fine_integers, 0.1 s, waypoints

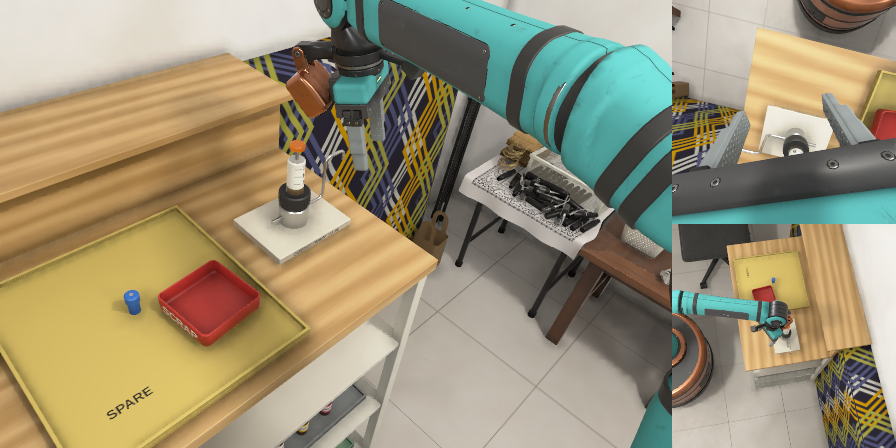R 572 -334 1012, -24 -5 -97, -18 98 0, 80. Camera 311 295 1438, 33 -68 -65, -86 -50 10
57214,-33437,101207,2689,-28813,333,8000

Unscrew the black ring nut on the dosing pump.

63660,-32295,100603,3790,-27552,728,8000
